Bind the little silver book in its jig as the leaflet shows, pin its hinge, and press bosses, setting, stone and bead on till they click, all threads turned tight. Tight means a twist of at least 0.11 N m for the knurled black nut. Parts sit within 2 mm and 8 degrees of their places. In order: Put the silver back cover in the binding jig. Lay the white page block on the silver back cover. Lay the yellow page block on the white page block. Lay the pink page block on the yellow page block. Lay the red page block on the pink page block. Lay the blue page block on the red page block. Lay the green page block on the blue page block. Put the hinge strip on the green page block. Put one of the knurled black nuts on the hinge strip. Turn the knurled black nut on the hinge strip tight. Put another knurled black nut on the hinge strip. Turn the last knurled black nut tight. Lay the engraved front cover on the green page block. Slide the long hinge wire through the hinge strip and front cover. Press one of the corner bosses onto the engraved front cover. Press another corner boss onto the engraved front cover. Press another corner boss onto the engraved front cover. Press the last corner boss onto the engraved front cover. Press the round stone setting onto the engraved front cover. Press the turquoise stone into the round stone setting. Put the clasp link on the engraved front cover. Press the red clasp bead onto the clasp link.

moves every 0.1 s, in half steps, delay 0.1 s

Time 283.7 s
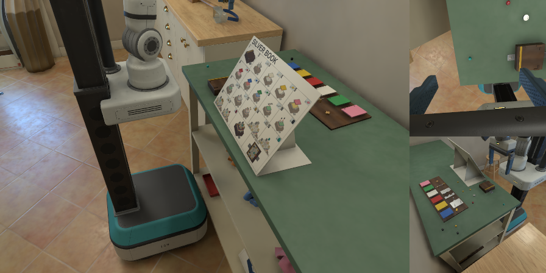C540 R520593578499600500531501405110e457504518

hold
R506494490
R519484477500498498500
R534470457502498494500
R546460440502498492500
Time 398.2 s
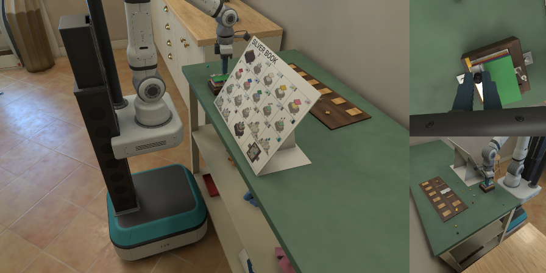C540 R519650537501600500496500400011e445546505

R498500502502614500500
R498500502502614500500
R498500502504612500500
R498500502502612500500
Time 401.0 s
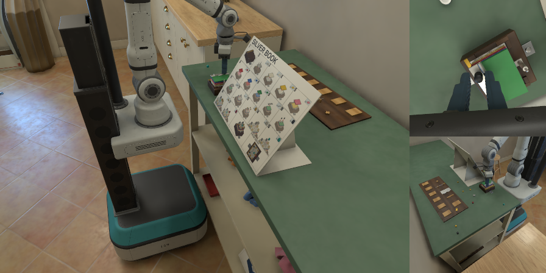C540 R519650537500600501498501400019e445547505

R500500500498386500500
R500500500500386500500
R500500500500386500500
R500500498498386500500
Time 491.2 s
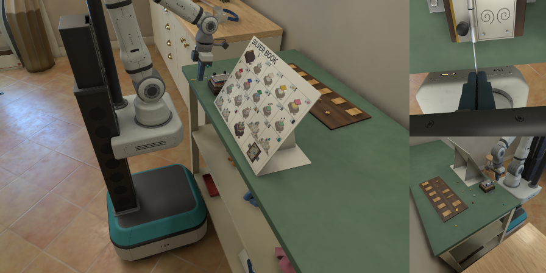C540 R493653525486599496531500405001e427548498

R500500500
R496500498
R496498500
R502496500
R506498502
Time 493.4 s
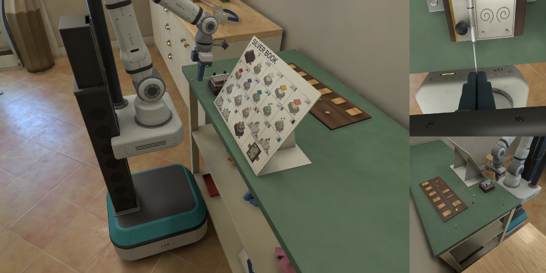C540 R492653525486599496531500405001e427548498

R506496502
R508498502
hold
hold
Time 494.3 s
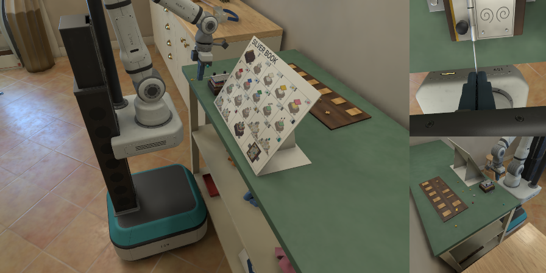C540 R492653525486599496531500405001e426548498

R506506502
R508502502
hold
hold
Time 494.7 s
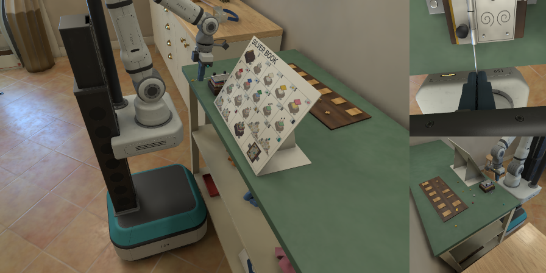C540 R493654526486599496531500405001e428548498

R510500504
R520500507
R528498509
R530500509
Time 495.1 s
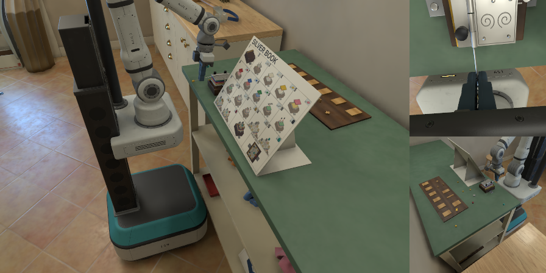C540 R495654526486599496531500405002e429548499

R526500509
R524500509
R524500509
R522500507500500500514
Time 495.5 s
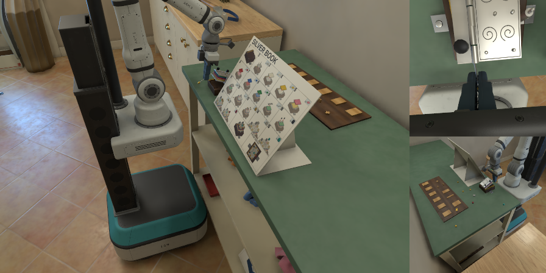C540 R499654528487599496531500405002e434547501

hold
R506502502
hold
R498500500
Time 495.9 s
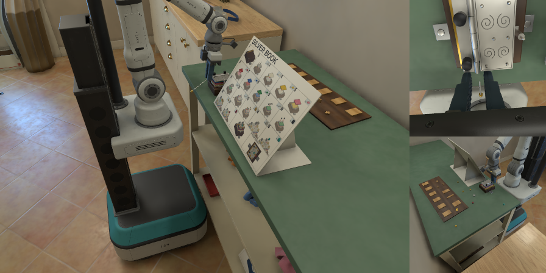C540 R502654528487599496531500405016e436547502

R484500495
R466500489
R453498484
R451500484
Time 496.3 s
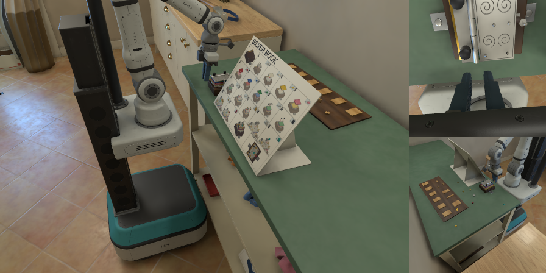C540 R497654527487599496531500405016e433547501

R458500486
R470500489
R484500495
hold
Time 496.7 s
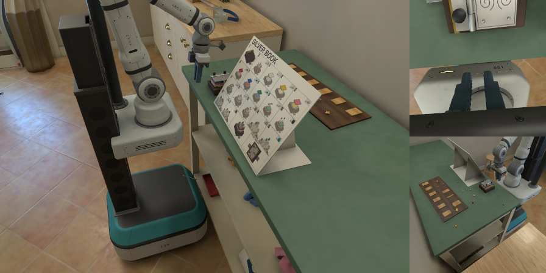C540 R489654524487599496531500405016e424549497

R500500500
R500500500500500500484
hold
hold
hold
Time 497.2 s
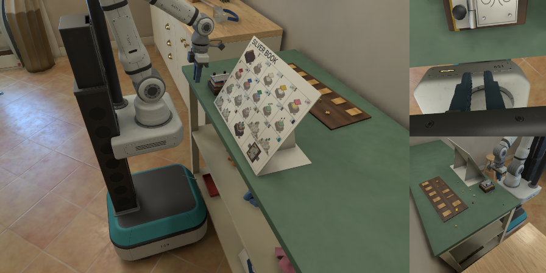C540 R489654524487599496531500405015e423549496

hold
hold
R502498500
R506498500
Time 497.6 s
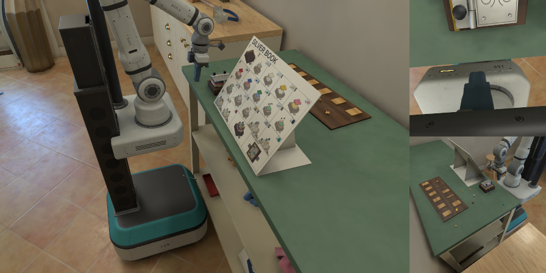C540 R489654524487599496531500405000e423549496

R512500502
R516500505
R518500507
R520500507
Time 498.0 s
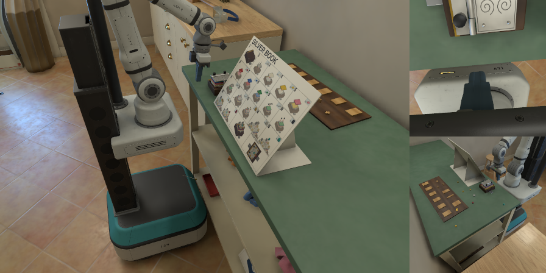C540 R491654525487599496531500405000e425548497

R520500507
R522500507
R522500507
R520500507
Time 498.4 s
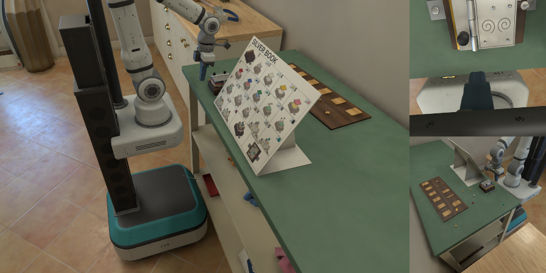C540 R495654526487599496531500405000e430547499

R518500507
R514500505
R512500502
hold
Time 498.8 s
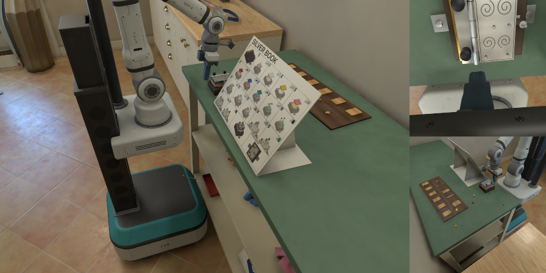C540 R499654528487599496531500405000e434547501

hold
hold
R496500500
R492496498
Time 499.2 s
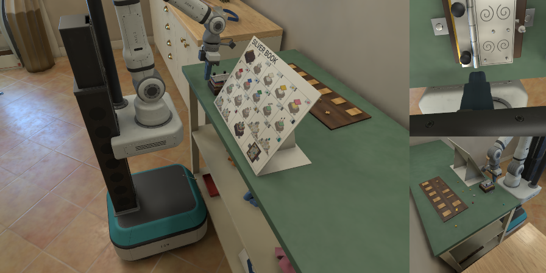C540 R500654528487599496531500405000e435547501

R494478498
R500462500500500500510
R512456508496498502507
R527464519492494504515
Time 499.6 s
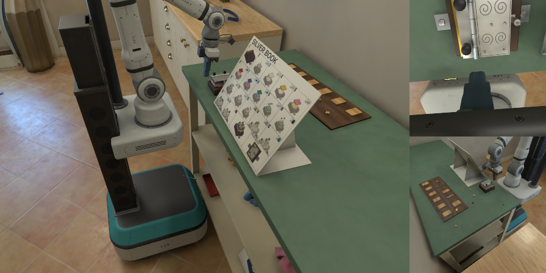C540 R499649528487599496531500405000e431547500

R555480534486490507500
R577494543482486509516
R593504541480484511500
R597504530482486511506
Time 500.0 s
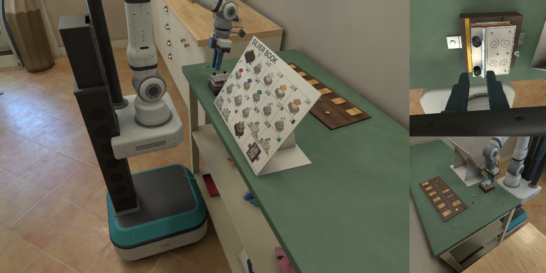C540 R512645535482597484539492408025e445546506

R602500506486490511500
R603496486490492512500
R599492468494494512500
R598488458496498512500
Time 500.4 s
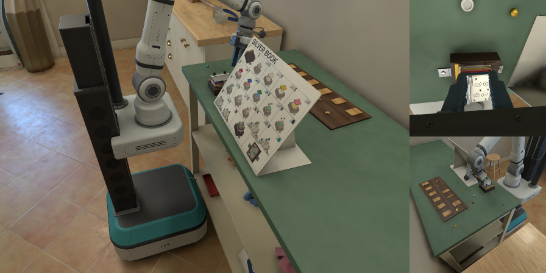C540 R533644535475593473547487413029e469551516

R594488449498500512500
R590488443500500510500
R586492437502502508500
R581496431502502506500
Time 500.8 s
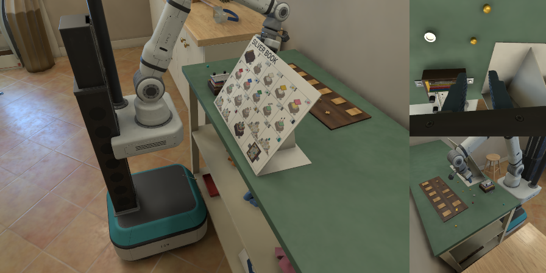C540 R553641525467590472548490413029e486557518

R573508423506500500500
R559518416510500494500
R537530409515500485500
R517542411519500479500
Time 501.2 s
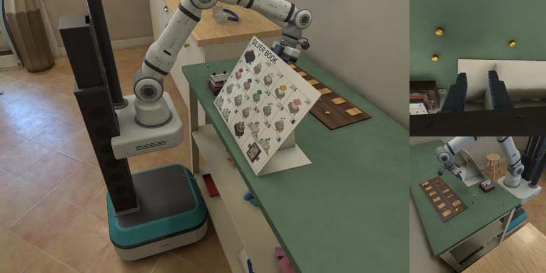C540 R567644508468592478547496412029e498563512

R505546424519498479500
R500548440515498483500
R501540464
R499526482504500494500
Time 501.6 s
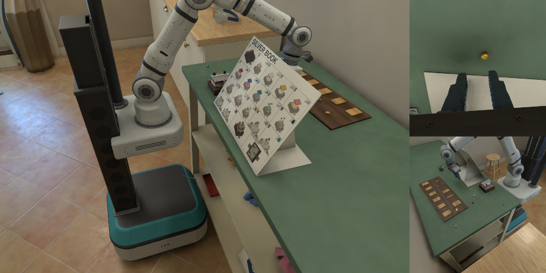C540 R569654493480597489547500412029e496561503

R500516496
hold
R500502500
hold
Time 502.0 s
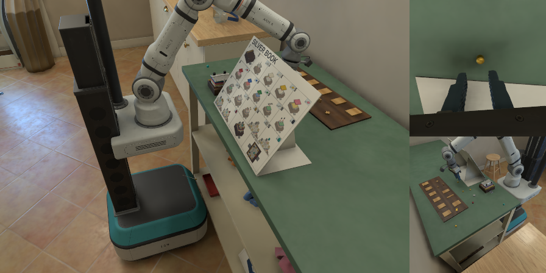C540 R569657492482598491547500412029e496561502

hold
R506516500
R512530498500500500497
R512538498
R506534498
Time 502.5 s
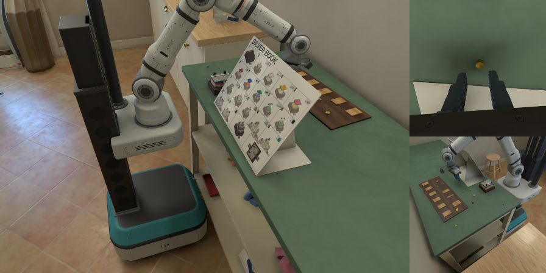C540 R570660492482598490547500412029e498563502

R502522500
R502510500
hold
hold
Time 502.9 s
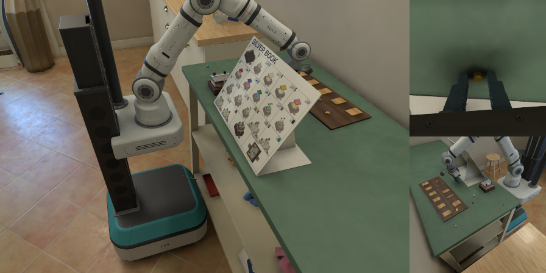C540 R571665492482598490547500412026e500565502

hold
R500500500500500500475
hold
hold
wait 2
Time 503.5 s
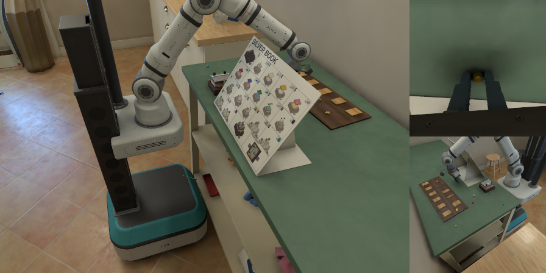C540 R571665492482598490547500412014e501565502

hold
R498488502
R498468504498502500500
R499448520496514502500
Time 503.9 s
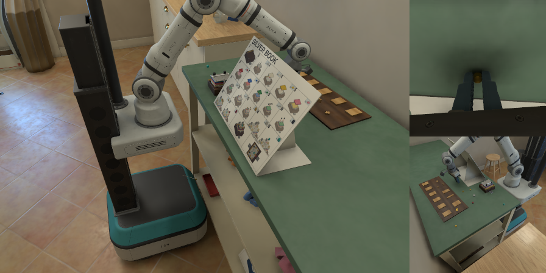C540 R571664492482598490547500412011e500564502

R498434548494530504500
R497430574492544506500
R495432588490554508500
R487442596492560508500
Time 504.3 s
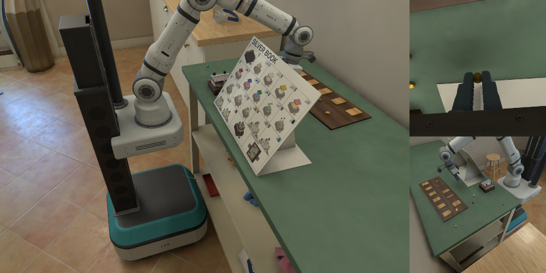C540 R571652501478597490529497404011e497562505

R474456601492562506500
R456472600492560502500
R442488596492556496500
R429502589490552492500
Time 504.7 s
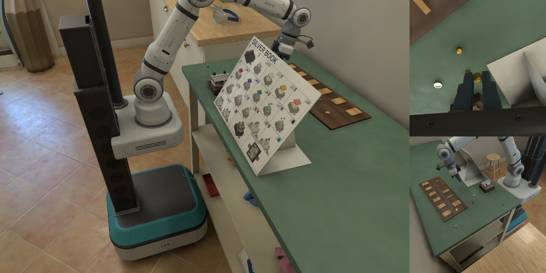C540 R565642522471595494486490401011e495561512

R421512581488550490500
R414518567490552490500
R406516553494556490500
R405506529500562490500
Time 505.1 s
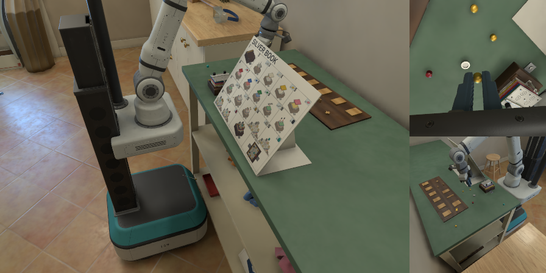C540 R549644539475597497450484415011e481555516

R410496497508568490500
R419492467514566489500
R432494451516562489500
R450502456512548490500
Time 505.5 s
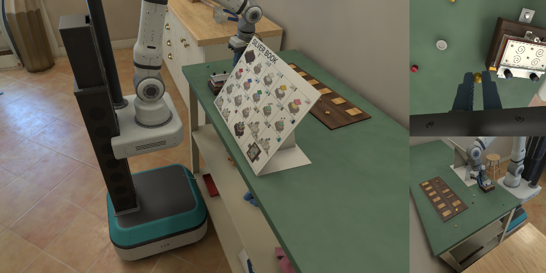C540 R530645539484598511416493446011e459548509

R471512473508528494500
R488514488502512496500
R498510496
R498504498500500500500
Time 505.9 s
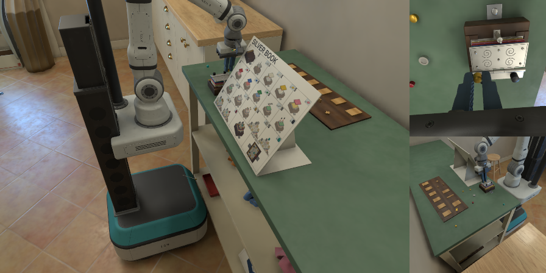C540 R523646533493598520405500468011e446547505

R500502500
hold
hold
hold
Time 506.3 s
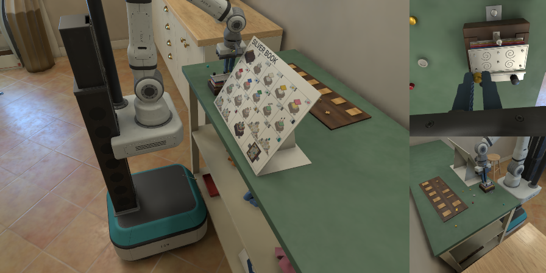C540 R523647533493598520405500468011e447547505

R497492520
R496486544
R494492568
R493508580
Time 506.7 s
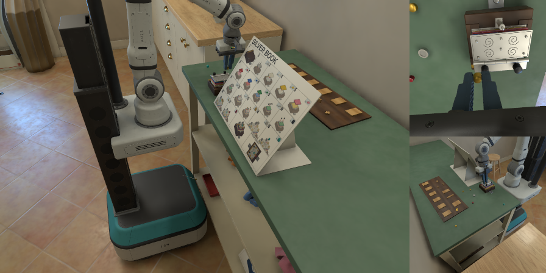C540 R522645539494598520405500468011e446547505

R493534584
R493556580
R493560574
R494550564
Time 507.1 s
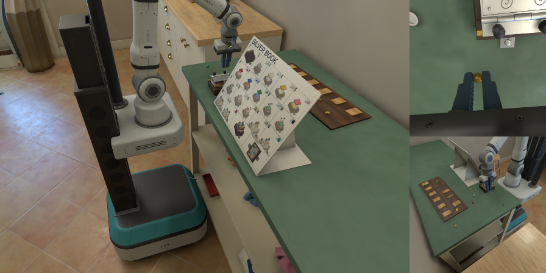C540 R521653556493598519405500468011e453547509

R494540542
R497532520
R500520504
R500510500
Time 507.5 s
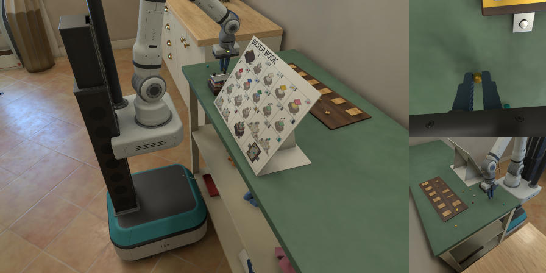C540 R520661563493598520405500468011e460548514

hold
hold
hold
R500506500
R500514500
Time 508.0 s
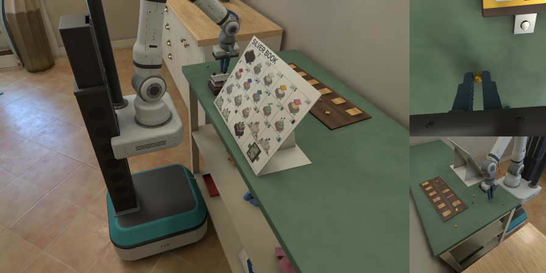C540 R520662563493598520405500468011e460549515

R500516500
R500510500500500500515
R500504500
hold
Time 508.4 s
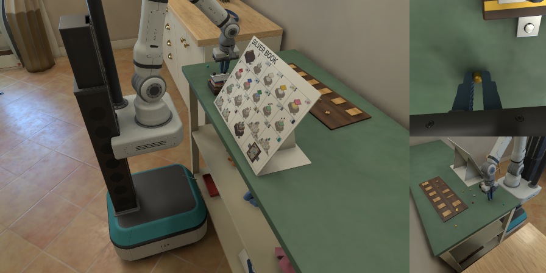C540 R520665563493598520405500468013e462549516

hold
R498496500
R498480498500498500500
R496460496500492500500
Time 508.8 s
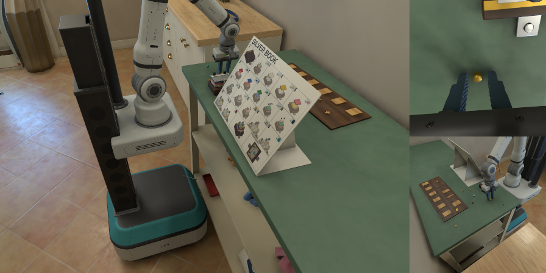C540 R520664563493598520405500468026e462549516

R481442479504472502500
R463432463506446504500
R448434444508426506500
R438440436508418508500
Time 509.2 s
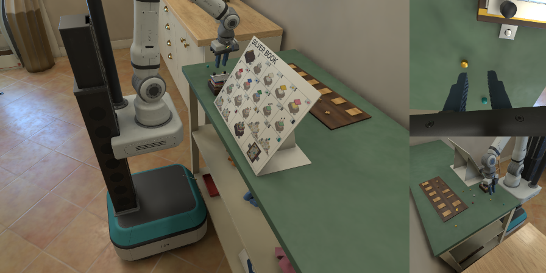C540 R514652558486597520417500444026e454547510

R433448428508416512500
R429456421506418512500
R427478417503418514500
R427498415501416514500
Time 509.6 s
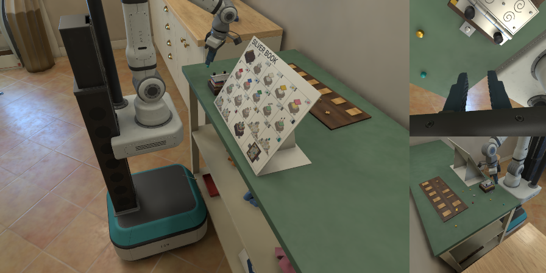C540 R500642542470595513463501407026e442546504

R437522422499418514500
R446538434498426512500
R462538453496444510500
R475528469498462506500
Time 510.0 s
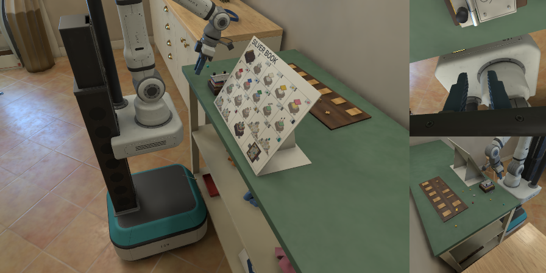C540 R488647527460592493518501402026e437547502

R487518482498480504500
R494510492498490502500
R498504498
hold
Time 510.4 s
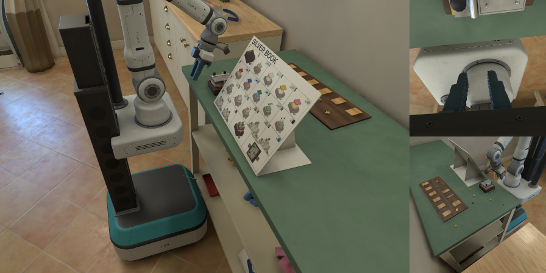C540 R485650524460591487531500405026e438547502

hold
E504500
E516500
E536500
E559500
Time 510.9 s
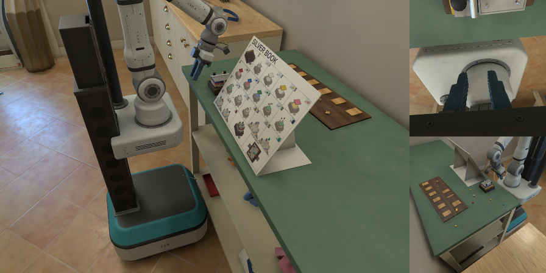C540 R485650524460591487531500405026e438547502

E583500
E606500
E626501
E644501
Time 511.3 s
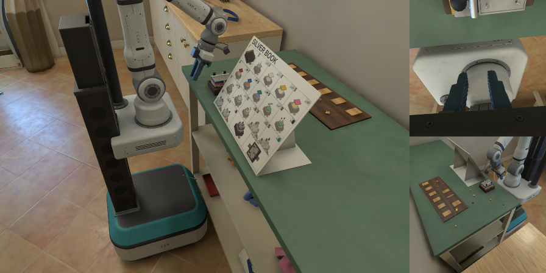C540 R485650524460591487531500405026e438547502

E660501
E672500
E681500
E686500
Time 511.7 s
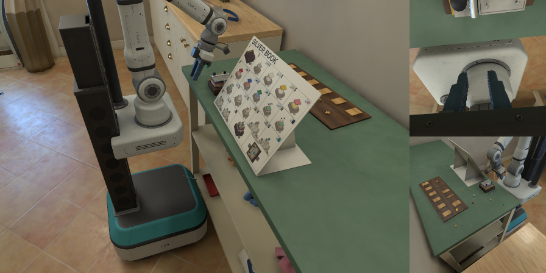C540 R485650524460591487531500405026e438547502

E688501
E686501
E680501
E671500
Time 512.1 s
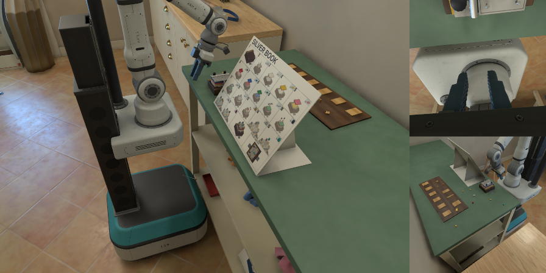C540 R485650524460591487531500405026e438547502

E658500
E642500
E623500
E602500
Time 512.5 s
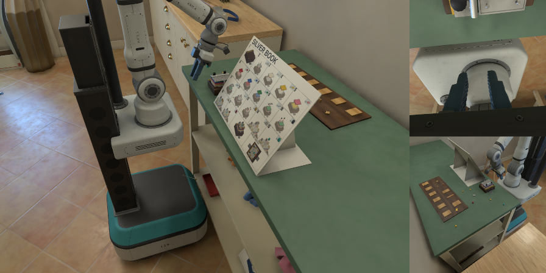C540 R485650524460591487531500405026e438547502

E579500
E554501
hold
hold
